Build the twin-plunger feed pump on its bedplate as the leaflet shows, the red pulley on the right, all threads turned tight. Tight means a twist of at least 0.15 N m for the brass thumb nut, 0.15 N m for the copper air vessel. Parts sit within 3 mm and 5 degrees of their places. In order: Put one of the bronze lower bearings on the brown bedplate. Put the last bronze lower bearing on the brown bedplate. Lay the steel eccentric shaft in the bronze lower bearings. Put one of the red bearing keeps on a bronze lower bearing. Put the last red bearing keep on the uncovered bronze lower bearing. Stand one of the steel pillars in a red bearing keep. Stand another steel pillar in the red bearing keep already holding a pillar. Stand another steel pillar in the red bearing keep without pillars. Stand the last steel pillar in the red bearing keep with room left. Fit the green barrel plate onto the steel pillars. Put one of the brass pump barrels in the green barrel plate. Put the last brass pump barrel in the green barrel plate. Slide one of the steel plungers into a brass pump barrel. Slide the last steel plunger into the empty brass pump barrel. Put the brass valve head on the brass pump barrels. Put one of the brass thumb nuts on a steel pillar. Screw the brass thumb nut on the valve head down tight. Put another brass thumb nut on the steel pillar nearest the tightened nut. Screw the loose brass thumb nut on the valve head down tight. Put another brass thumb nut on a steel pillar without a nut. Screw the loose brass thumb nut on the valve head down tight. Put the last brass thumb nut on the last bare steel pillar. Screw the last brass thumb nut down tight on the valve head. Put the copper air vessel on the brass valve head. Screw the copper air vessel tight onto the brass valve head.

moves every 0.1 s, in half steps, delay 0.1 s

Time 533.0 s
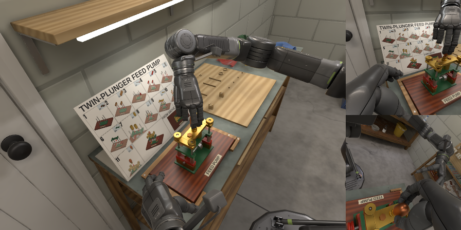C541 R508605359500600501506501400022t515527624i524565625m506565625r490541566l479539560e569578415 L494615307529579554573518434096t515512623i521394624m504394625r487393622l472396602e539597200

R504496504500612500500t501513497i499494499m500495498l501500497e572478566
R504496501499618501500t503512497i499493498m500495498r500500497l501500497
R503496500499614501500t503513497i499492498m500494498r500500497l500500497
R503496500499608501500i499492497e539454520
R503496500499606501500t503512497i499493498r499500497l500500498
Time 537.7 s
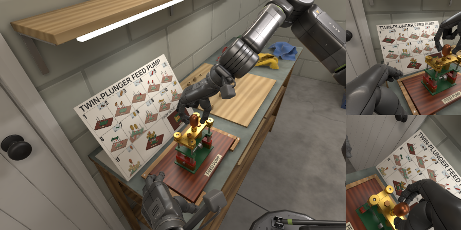C541 R509604359501600501401500513030t515524624i524569625m506569625r490540566l479539559e585543413 L494615307529579554573518434096t515512623i521394624m504394625r487393622l472396602e539597200

R500498503497400500500
R500498500499402499500e495584541
R501498501499400499500e473608529 Le500500500
R501500501500396500500e452626510
R502502504499390499500
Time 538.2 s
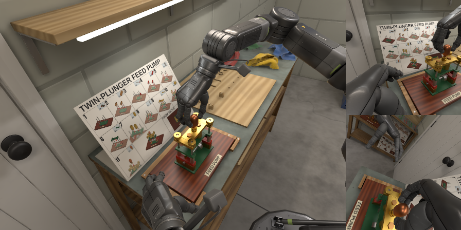C541 R509604359500600501431501428030t515524624i524569625m506569625r490540566l479539559e584568425 L494615307529579554573518434096t515512623i521394624m504394625r487393622l472396602e539597200

R501502501499384499500
R501498499500380500500
R503498497499388501500
R503498497499422501500
R503498500500464500500
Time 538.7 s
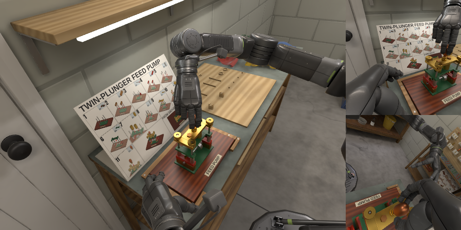C541 R508604359500600499508500400030t515523624i524569625m506569625r490540566l479539559e571577416 L494615307529579554573518434096t515512623i521394624m504394625r487393622l472396602e539597200

hold
hold
hold
Rt500504500i500496500m500496500
hold
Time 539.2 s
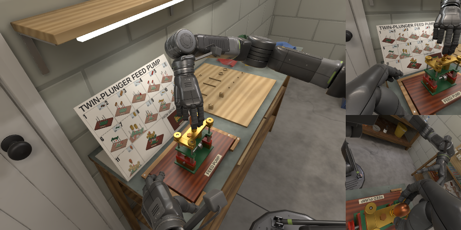C541 R508604359500600500515500401029t515524624i524568625m506568625r490540566l479539559e568578413 L494615307529579554573518434096t515512623i521394624m504394625r487393622l472396602e539597200

Ri500496500m500496500
R501498501500506500500t500503500i500497500m500497500
R501498501500544500500i500501500
R503498503500586500500i499499500m500499500e558488558
R504498504500614500500t501509498i499496499m500497499r500500498l500500498
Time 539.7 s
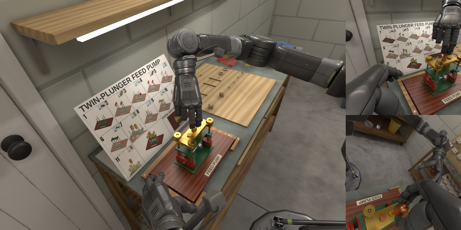C541 R508605359500600501498501400022t515527624i524566625m506564625r490540566l479539559e569578415 L494615306529579554573518434096t515512623i521394624m504394625r487393622l472396602e539597200

R506496503499618501500t502515496i499492498m500494497r500500497l501500497
R504496501499616501500m500492496
R503496500499608501500t502514496i499491497m500490496r500500497l501501497e539454520
R503496500499606501500r500500497
R503496500500606503500r500500497l500500498
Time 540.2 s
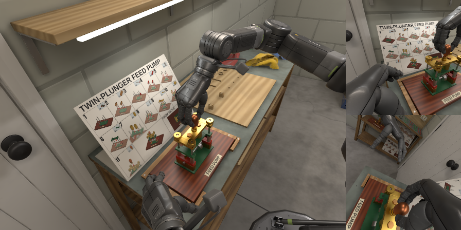C541 R509605360501600500414501449019t514530624i524564625m506564625r490540562l479540555e585568426 L494615307529579554573518434096t515512623i521394624m504394625r487393622l472396602e539597200

R503496500501608501500t503515496i498492498r500500497l500500498
R503496500500612500500e471442454
R503496500500618500500r500501497l500501498
R501496501500622500500
R501498501501620501500t502513496m499492497l500501498e440458412
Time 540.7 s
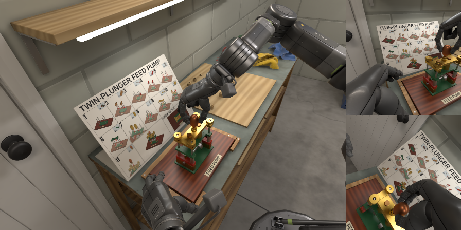C541 R509605360501600500404501529020t515529624i524564625m506564625r491540558l479541553e581558419 L494615307529579554573518434096t515512623i521394624m504394625r487393622l472396602e539597200

R501496501500622500500i499492498r499501499
R503498500500622500500t502512497i499493499m500493498l500501499e449452390
R503498500501622499500m500494498r499501499e460448384
R503498500501622499500t502512497i499495498r500501499e468452384
R503498500501620499500t502511497m500495498r500502499e467478394
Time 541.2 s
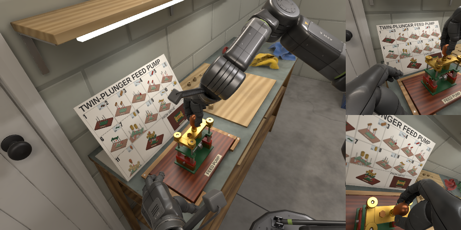C541 R509605360500600500483500599020t515528624i524563626m506563625r490542556l478542551e567545391 L494615307529579554573518434096t515512623i521394624m504394625r487393622l472396602e539597200

R501498501500620500500t501509498i499496499m500496499e468498408
R501498501500620500500i499496499e467516421
R503498503500600500500t502511497i499495499m500495498e475516439
R503498500500556500500t502510498i499496499
R504498501500520500500t502509498
